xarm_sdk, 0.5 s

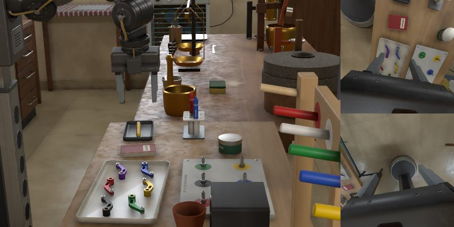R 457 14 287, 0 0 -100, 0 -100 0, 110. L 388 543 194, -15 1 -99, 5 100 0, 68. Camera 1705 610 572, -95 1 -31, 1 100 -2
right.set_servo_cartesian([457.3, 13.6, 286.6, 179.9, 0.0, 0.0])
right.set_gripper_position(850)
left.set_servo_cartesian([387.6, 542.9, 194.1, -179.9, -8.5, 176.9])
left.set_gripper_position(524)

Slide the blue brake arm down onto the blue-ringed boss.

right.set_servo_cartesian([457.0, 13.6, 286.8, 179.9, 0.0, 0.0])
left.set_servo_cartesian([413.9, 553.8, 162.8, -180.1, -13.6, 174.6])
